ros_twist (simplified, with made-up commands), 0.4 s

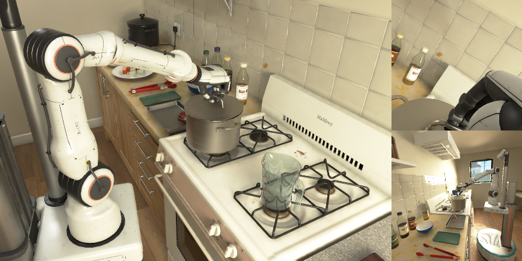R 537 353 229, 27 24 -93, 86 38 34, 0, tips 21 59 175, 32 73 176, 8 70 176, -14 61 79, -31 60 72. Base. Camera 164 -775 793, 22 83 -51, 97 -25 0

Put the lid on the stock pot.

twist: {linear: {x: 0.001, y: -0.002, z: -0.023}, angular: {x: 0.01, y: -0.02, z: 0.00}}
gripper: {position: 0.000}
thumb: {thumb_x: 0.000, thumb_y: 0.000, thumb_z: 0.000}
index: {index_x: 0.002, index_y: 0.005, index_z: 0.002}
middle: {middle_x: 0.000, middle_y: 0.000, middle_z: 0.000}
ring: {ring_x: 0.000, ring_y: 0.000, ring_z: 0.000}
little: {little_x: 0.000, little_y: 0.000, little_z: 0.000}
cmd_vel: {linear: {x: 0.000, y: 0.000}, angular: {z: 0.000}}
